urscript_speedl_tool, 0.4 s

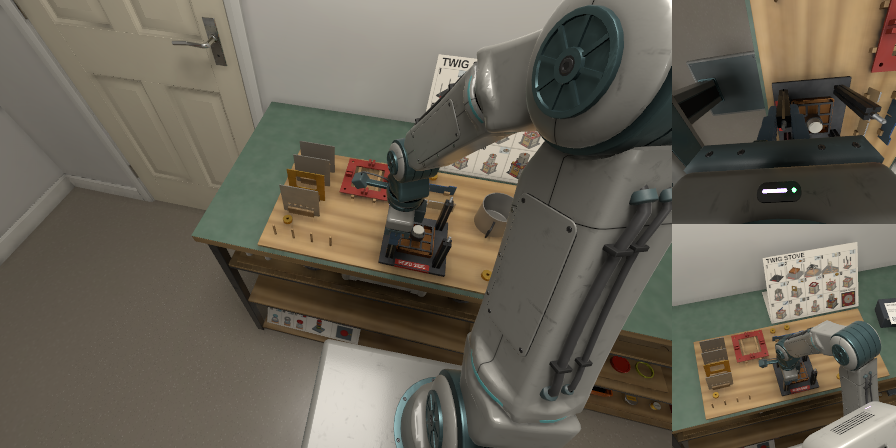R 128 598 398, 0 100 0, 24 0 97, 18. Camera 709, 0 81 58, 100 0 0

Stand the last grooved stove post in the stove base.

speedl(in_tool([0.000, -0.002, 0.010, 0.00, 0.00, 0.00]), a=5)
rq_move(228)
